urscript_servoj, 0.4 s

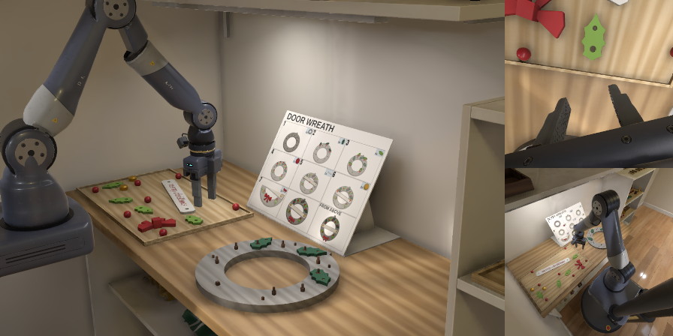R joints 7 41 98 0 41 57, 474 -50 893, 0 0 -100, 89 45 0, 53. Torso joints 538. Base. Camera -245 -1414 1460, 51 80 -30, 84 -54 -3
servoj([0.1201, 0.7114, 1.7067, -0.0056, 0.7184, 0.9916])
rq_move(132)
set_torso([0.538])
set_base([0.000, 0.000, 0.0000])

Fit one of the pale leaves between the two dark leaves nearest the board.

servoj([-0.1655, 0.6474, 1.8393, -0.0013, 0.6519, 1.3791])
set_base([0.000, 0.000, -0.0001])
